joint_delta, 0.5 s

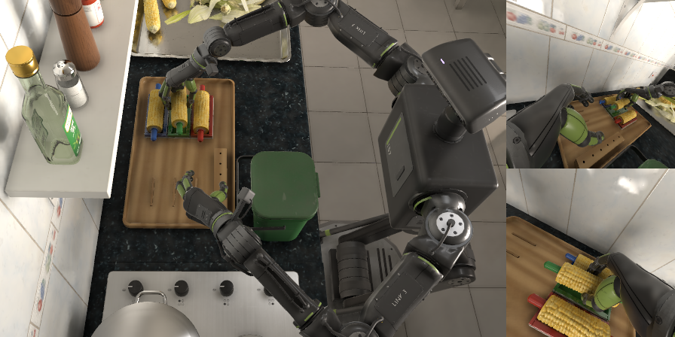R joints 104 42 -121 68 114 -33 17, 661 -255 82, 1 29 -96, 99 10 4, 39, tips 13 23 124, 24 77 125, 6 77 125, -10 43 56, -22 42 51. L joints 81 50 -76 96 105 -30 41, 565 72 210, -7 -84 -53, -98 16 -13, 62, tips 15 -8 124, 24 -85 125, 6 -85 126, -10 -40 66, -21 -39 60. Torso joints 435. Base. Camera 520 642 1227, -6 -51 -86, -100 -1 7

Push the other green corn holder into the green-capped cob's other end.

R500500494501486510501485t506531489i499484497m499484495r500499500l500500500 L503506496509489502512500t500500500i500501501m500500500r500500499l500500500 B500500500
